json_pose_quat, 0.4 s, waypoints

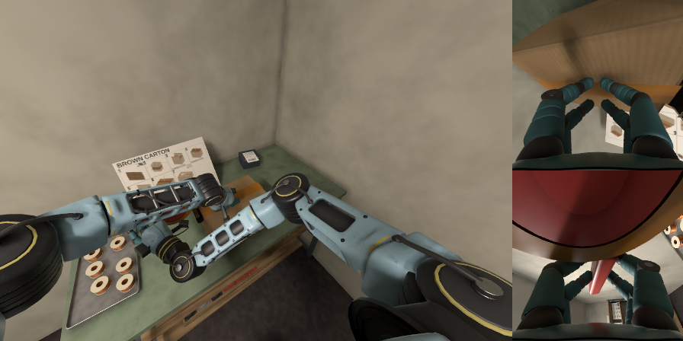R 560 133 300, 85 52 11, -4 28 -96, 15, tips 19 -10 129, 19 21 132, -19 18 131, -19 -13 129. L 571 -144 219, 46 -32 -83, 18 95 -27, 7, tips 19 10 130, 19 -13 131, -19 -13 131, -19 13 131. Base. Head -27 38. Camera 130 -37 721, 69 -36 -62, -46 -89 0
{"right": {"position": [0.560, 0.133, 0.300], "rotation": [0.693, -0.531, 0.401, -0.275], "gripper": 0.015, "thumb": [0.019, -0.010, 0.129], "index": [0.019, 0.021, 0.132], "middle": [-0.019, 0.018, 0.131], "ring": [-0.019, -0.013, 0.129]}, "left": {"position": [0.571, -0.144, 0.219], "rotation": [0.248, 0.055, 0.955, -0.155], "gripper": 0.007, "thumb": [0.019, 0.010, 0.130], "index": [0.019, -0.013, 0.131], "middle": [-0.019, -0.013, 0.131], "ring": [-0.019, 0.013, 0.131]}, "base": [0.000, 0.000, 0.000], "head": [-0.477, 0.672]}

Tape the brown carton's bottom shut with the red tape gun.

{"right": {"position": [0.562, 0.129, 0.279], "rotation": [0.680, -0.548, 0.392, -0.290], "gripper": 0.000, "thumb": [0.018, 0.008, 0.121], "index": [0.019, -0.024, 0.102], "middle": [-0.019, -0.025, 0.100], "ring": [-0.019, 0.022, 0.105]}, "left": {"position": [0.572, -0.143, 0.214], "rotation": [0.250, 0.052, 0.955, -0.151], "gripper": 0.018, "thumb": [0.020, 0.021, 0.134], "index": [0.019, -0.014, 0.131], "middle": [-0.019, -0.014, 0.131]}, "head": [-0.478, 0.673]}
